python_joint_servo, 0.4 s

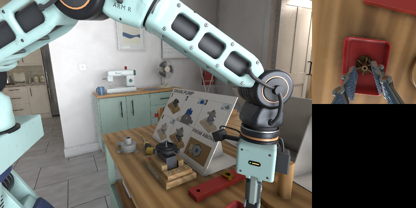R joints 30 64 15 63 -17 55 35, 621 -240 53, -1 0 -100, 74 67 -1, 32. Torso joints 369. Base. Camera 362 -501 374, 22 95 -20, 97 -23 -4
arm.servo_j([0.515, 1.124, 0.256, 1.098, -0.289, 0.961, 0.606])
arm.gripper.move(0.032)
torso.move(0.369)
base.move(0.000, 0.000, 0.000)

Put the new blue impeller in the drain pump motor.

arm.servo_j([0.529, 0.944, 0.273, 1.120, -0.243, 1.110, 0.582])
